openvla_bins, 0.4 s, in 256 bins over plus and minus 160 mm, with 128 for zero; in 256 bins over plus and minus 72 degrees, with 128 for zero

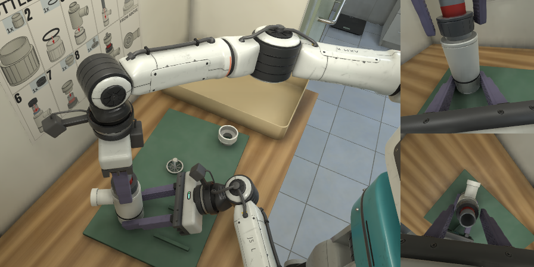R -151 96 642, -7 65 76, -20 -75 63, 63. L -156 177 735, -93 21 29, 3 -75 66, 57. Base. Camera 711, 7 -65 -75

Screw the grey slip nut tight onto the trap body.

128 128 128 128 128 128 91 128 128 128 128 128 128 94 128 128 128
